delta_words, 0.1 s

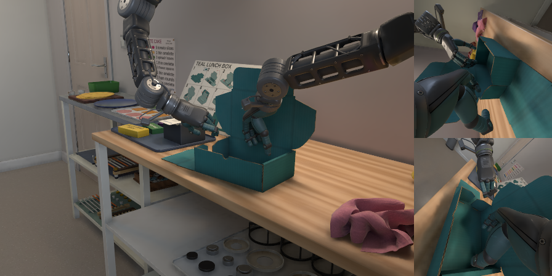R 139 295 989, 21 97 9, -39 -1 92, 70, tips 15 5 124, 21 89 125, 4 89 125, -12 90 122. L 2 308 1152, 49 70 52, -78 9 62, 29, tips 16 -17 107, 16 -77 108, 6 -43 73, -10 -41 66. Base. Camera 1250, 0 27 96, 100 0 0

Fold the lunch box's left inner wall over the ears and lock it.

R left 4 down 29 away 4 tipnear 2 cw 4 tipleft 4 open 1t500500500i500501500m500500500r500500500 L left 29 down 18 away 5 tipnear 8 ccw 2 tipleft 1 open 1t500500500i500499500m500500501r500500500 B500500500
